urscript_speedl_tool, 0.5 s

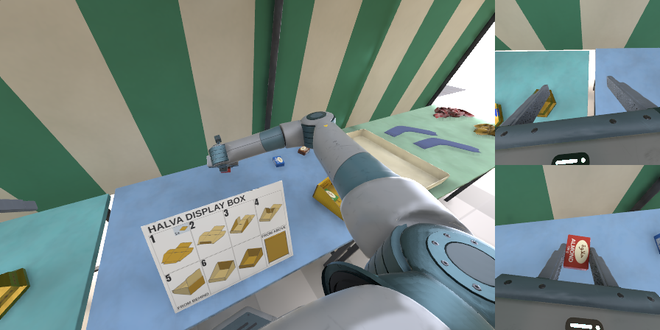R -111 570 628, -5 77 64, 100 -1 9, 50. L -602 354 199, -36 76 54, 83 0 55, 128. Base. Head -27 42. Camera 667, 0 67 74, 100 0 0

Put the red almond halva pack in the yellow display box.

speedl(in_tool([0.013, 0.091, -0.061, 0.06, 0.01, -0.12]), a=5) # right
rq_move(166) # right
speedl(in_tool([0.000, 0.000, 0.000, 0.00, 0.00, 0.00]), a=5) # left
rq_move(0) # left
set_base([0.000, 0.000, 0.000])
set_head([0.00, 0.00])
